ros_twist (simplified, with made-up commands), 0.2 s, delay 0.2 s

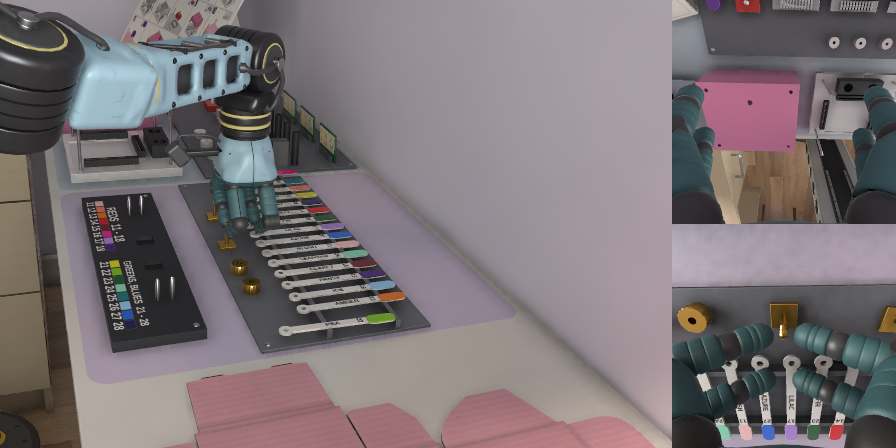R 483 -250 798, 0 -1 -100, 2 100 -1, 12, tips 19 -14 109, 19 14 109, -19 14 109, -19 -14 109. L 498 247 1023, 0 0 -100, 0 -100 0, 112, tips 19 66 131, 19 -66 131, -19 -66 131, -19 66 131. Base. Camera 243 -1046 1216, 38 82 -43, 92 -38 8

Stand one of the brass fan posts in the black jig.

right_twist: {linear: {x: 0.000, y: 0.000, z: 0.000}, angular: {x: 0.00, y: 0.00, z: 0.00}}
right_gripper: {position: 0.001}
right_thumb: {thumb_x: 0.000, thumb_y: 0.013, thumb_z: 0.000}
right_index: {index_x: 0.000, index_y: -0.013, index_z: 0.000}
right_middle: {middle_x: 0.000, middle_y: -0.013, middle_z: 0.000}
right_ring: {ring_x: 0.000, ring_y: 0.013, ring_z: 0.000}
left_twist: {linear: {x: 0.000, y: 0.000, z: 0.000}, angular: {x: 0.00, y: 0.00, z: 0.00}}
left_gripper: {position: 0.112}
left_thumb: {thumb_x: 0.000, thumb_y: 0.000, thumb_z: 0.000}
left_index: {index_x: 0.000, index_y: 0.000, index_z: 0.000}
left_middle: {middle_x: 0.000, middle_y: 0.000, middle_z: 0.000}
left_ring: {ring_x: 0.000, ring_y: 0.000, ring_z: 0.000}
cmd_vel: {linear: {x: 0.000, y: 0.000}, angular: {z: 0.00}}
